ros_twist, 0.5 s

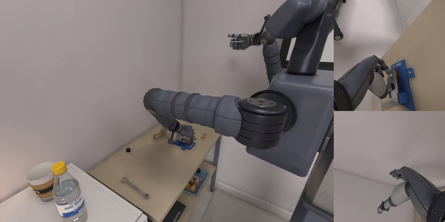R 496 -406 611, 95 30 6, 31 -91 -27, 96, tips 15 -12 123, 21 106 124, 4 106 125, -13 107 122, -28 104 102. L 513 -54 30, 33 -44 -84, 77 64 -3, 2, tips 18 -34 106, 19 -58 107, 7 -44 64, -10 -42 58, -22 -41 52. Base. Camera -45 624 603, 68 -62 -39, -67 -74 -1

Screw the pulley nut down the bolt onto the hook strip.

right_twist: {linear: {x: 0.000, y: 0.000, z: 0.000}, angular: {x: 0.00, y: 0.00, z: 0.00}}
right_gripper: {position: 0.096}
right_thumb: {thumb_x: 0.000, thumb_y: 0.000, thumb_z: 0.000}
right_index: {index_x: 0.000, index_y: 0.000, index_z: 0.000}
right_middle: {middle_x: 0.000, middle_y: 0.000, middle_z: 0.000}
right_ring: {ring_x: 0.000, ring_y: 0.000, ring_z: 0.000}
right_little: {little_x: 0.000, little_y: 0.000, little_z: 0.000}
left_twist: {linear: {x: 0.000, y: 0.002, z: -0.001}, angular: {x: 0.02, y: -0.01, z: -0.04}}
left_gripper: {position: 0.000}
left_thumb: {thumb_x: 0.000, thumb_y: 0.004, thumb_z: 0.001}
left_index: {index_x: 0.000, index_y: 0.000, index_z: 0.000}
left_middle: {middle_x: 0.000, middle_y: 0.000, middle_z: 0.003}
left_ring: {ring_x: 0.000, ring_y: 0.000, ring_z: 0.000}
left_little: {little_x: 0.001, little_y: 0.000, little_z: 0.002}
cmd_vel: {linear: {x: 0.000, y: 0.000}, angular: {z: 0.000}}
